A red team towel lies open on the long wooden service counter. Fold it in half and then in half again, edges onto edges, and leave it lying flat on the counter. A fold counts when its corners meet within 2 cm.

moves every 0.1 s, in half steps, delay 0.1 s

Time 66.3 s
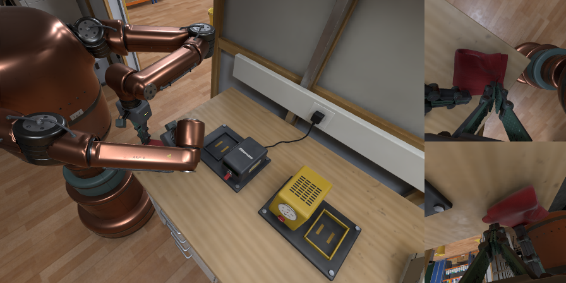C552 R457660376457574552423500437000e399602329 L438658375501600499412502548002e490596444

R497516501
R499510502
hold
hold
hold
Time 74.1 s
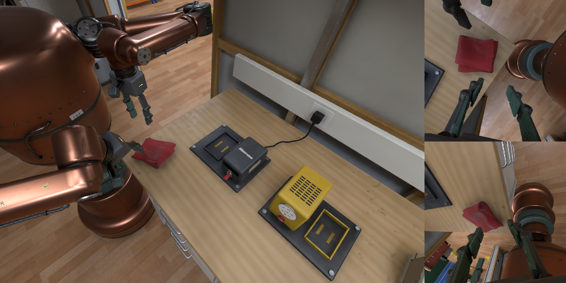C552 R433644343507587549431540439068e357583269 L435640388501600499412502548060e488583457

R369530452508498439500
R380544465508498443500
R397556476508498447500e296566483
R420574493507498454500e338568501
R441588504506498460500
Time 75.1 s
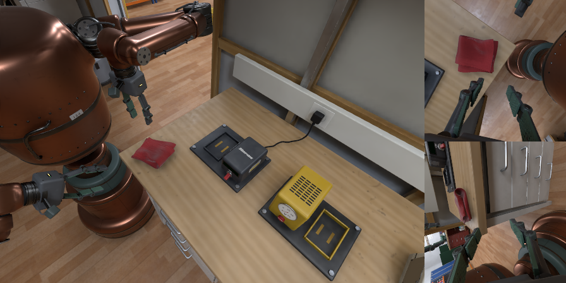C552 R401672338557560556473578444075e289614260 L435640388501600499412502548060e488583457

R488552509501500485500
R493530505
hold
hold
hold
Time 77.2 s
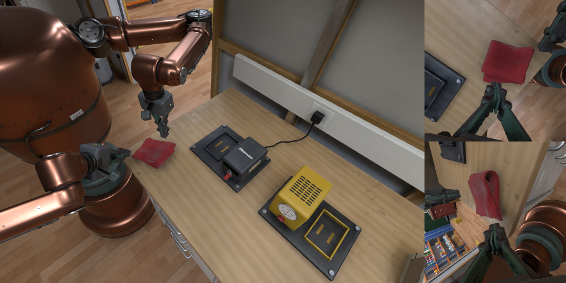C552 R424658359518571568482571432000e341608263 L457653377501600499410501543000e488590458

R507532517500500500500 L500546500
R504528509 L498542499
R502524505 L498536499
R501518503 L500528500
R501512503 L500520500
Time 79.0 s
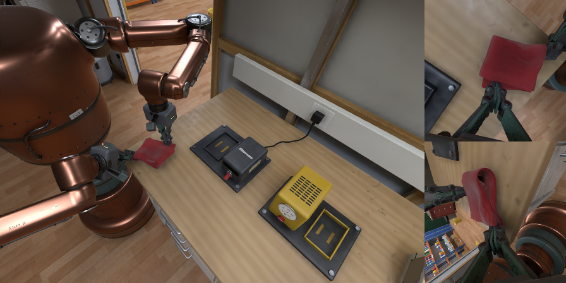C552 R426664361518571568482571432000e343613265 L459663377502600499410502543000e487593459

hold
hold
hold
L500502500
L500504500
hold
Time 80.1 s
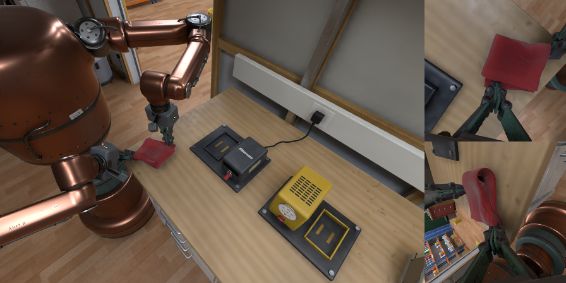C552 R426664361518571568482571432000e343613265 L460663377502600499410502543000e487593459

hold
L507500499
hold
hold
hold
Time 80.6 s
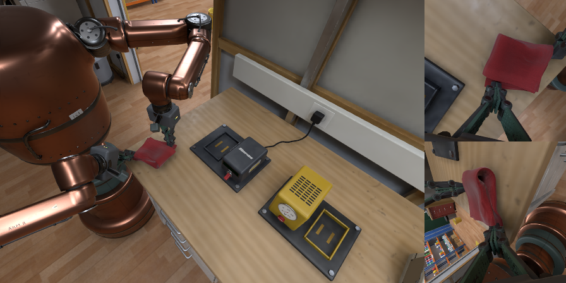C552 R426664361518571568482571432000e343613265 L461664377502600499410502543000e487593460

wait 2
L503498499
L505498498
hold
L505500498
L504496497
L503490499
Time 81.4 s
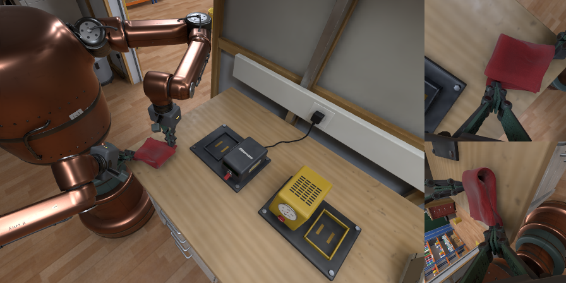C552 R426664361518571568482571432000e343613265 L462663376502600499410502543000e487593460

R497498501 L503476499
R496490498 L502464501
R491474488 L503444506
R484458475500502500540 L504428514500500500540
R466452457500506496540 L506412526500500500540
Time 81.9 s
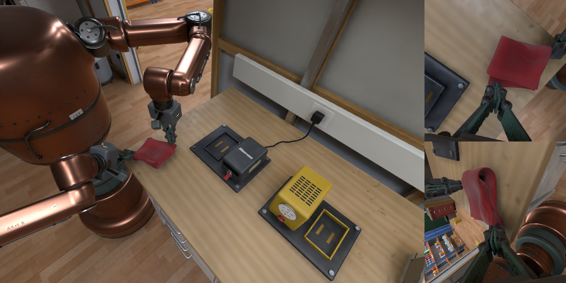C552 R425663361518571568482571432000e342611264 L463658377502600499410502543000e487589461

R448458440502510492540e406472463 L506404540500500500540
R427474429502518488540 L506402551502500501540
R413490426504522484540 L505406555502500501540
R409508428506526481540 L504422548502500501540
R414526436506528481540 L502444538500500500540
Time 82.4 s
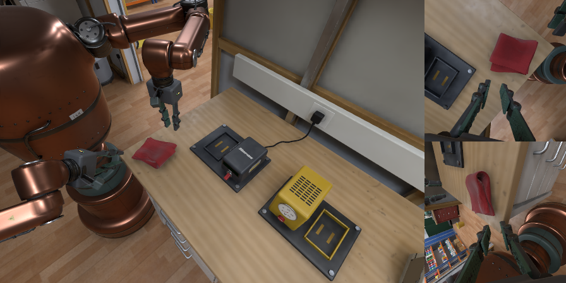C552 R414657349530568567480573434036e317607257 L464639385501600499410502543036e482578471

R431552451506530481534 L502468522500500500534
R448576465504530480500e371536516
R464594478504528480500
R474598486504526480500
R481584490504522484500
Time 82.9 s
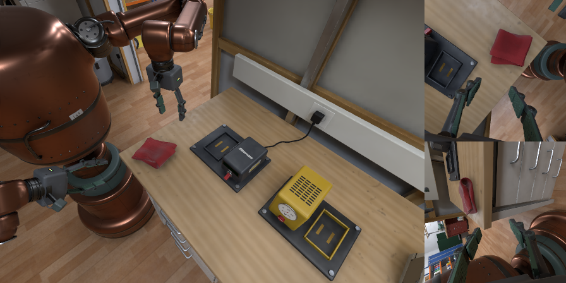C552 R402669340551560561479578441074e291615260 L465634388501600499410502543074e480574474

R487564495504516488500
R493538496501510494500 L499500502
hold
hold
hold
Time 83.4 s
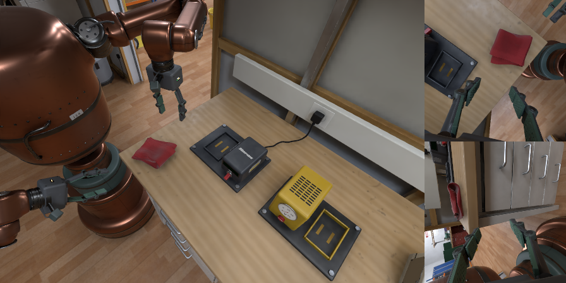C552 R400679339561556557479580444074e284621263 L465634388501600499410502543074e480574474

hold
hold
hold
hold
hold
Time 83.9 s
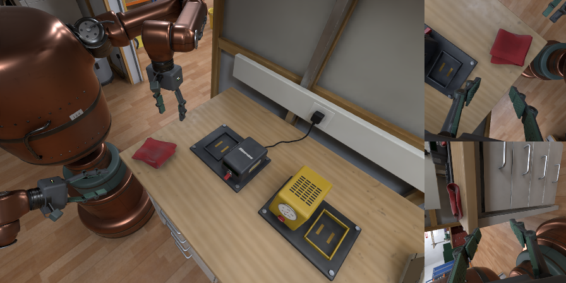C552 R400679339561556557479580444074e284621263 L465634388501600499410502543074e480574474

hold
hold
hold
hold
hold
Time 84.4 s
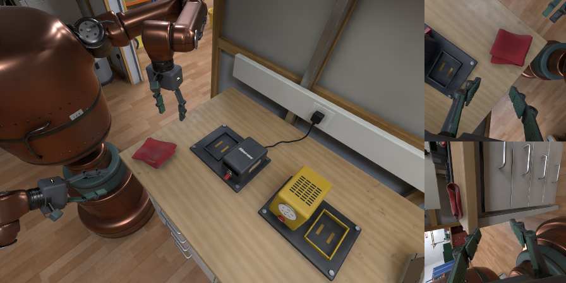C552 R400679339561556557479580444074e284621263 L465634388501600499410502543074e480574474

done
